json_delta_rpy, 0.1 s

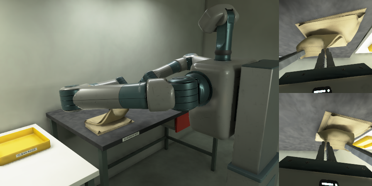R 711 -14 976, 67 22 -70, -17 97 15, 9. L 713 105 976, 68 -19 -70, 12 98 -15, 8. Base. Camera -376 864 1432, 71 -65 -27, -68 -73 -2

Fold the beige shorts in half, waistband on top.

{"right": {"position": {"x": -3.5, "y": -0.3, "z": -2.8}, "grip": 0.04}, "left": {"position": {"x": -3.4, "y": -0.4, "z": -2.8}, "grip": 0.05}}
